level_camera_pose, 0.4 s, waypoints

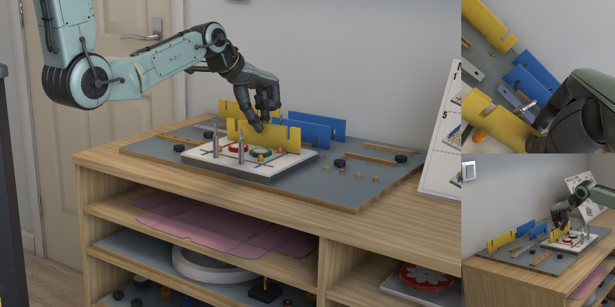R 74 400 1476, 24 97 -6, 69 -13 72, 0, tips 19 44 148, 22 66 150, 8 54 76, -13 52 68. Base. Camera 495, 0 31 95, 100 0 0
R518600619524597494569487572000t500500500i500500500m500500500r500500500 B500500500

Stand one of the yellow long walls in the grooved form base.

R519601619521598497569487571000t501512496i502489496m500499500
